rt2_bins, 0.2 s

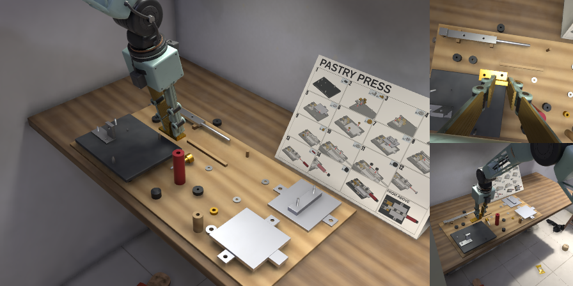R 1054 -25 107, 23 -1 -97, -1 -100 1, 29. Base. Camera 382 -864 844, 56 57 -60, 71 -70 0

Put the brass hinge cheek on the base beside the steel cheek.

0 112 165 128 128 128 128 255 128 128 128
